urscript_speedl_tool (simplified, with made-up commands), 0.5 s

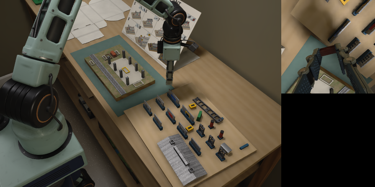R 99 755 797, 0 100 0, -8 0 -100, 33. Base. Camera 871, -2 73 68, 100 2 0

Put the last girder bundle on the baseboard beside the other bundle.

speedl(in_tool([-0.181, -0.143, -0.007, 0.00, 0.00, -0.48]), a=5)
rq_move(255)
set_base([0.000, 0.000, 0.000])
